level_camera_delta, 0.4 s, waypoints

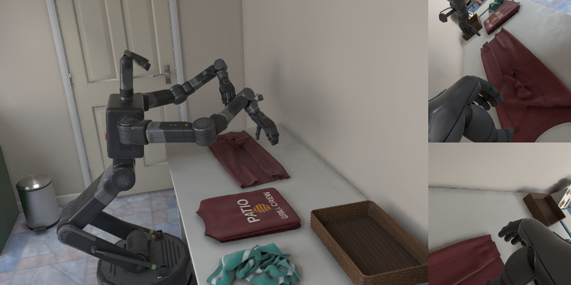R 200 704 1727, 0 100 0, 77 0 -63, 85, tips 15 -4 125, 21 97 125, 4 96 125, -13 97 122, -27 98 106. L 21 665 2232, 0 100 -1, -28 0 96, 45, tips 15 -16 124, 21 -77 126, 4 -77 125, -12 -77 122, -27 -79 109. Base. Camera 1667, -2 38 93, 100 7 0

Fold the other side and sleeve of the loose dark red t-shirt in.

R521556468507469513499t500500500i499500500m500500500r500500500l500500500 L508528460500446500504t500502500i500497500m500498500r500497500l500497500
